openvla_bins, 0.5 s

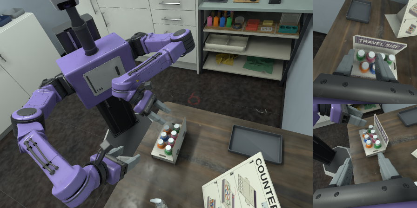R -93 169 643, 49 -12 86, 85 28 -45, 60. L 34 50 805, 81 56 18, -38 73 -56, 49. Base. Camera 777, -17 -65 -74

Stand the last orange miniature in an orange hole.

128 128 128 128 128 128 163 129 58 129 129 127 128 188 128 128 128
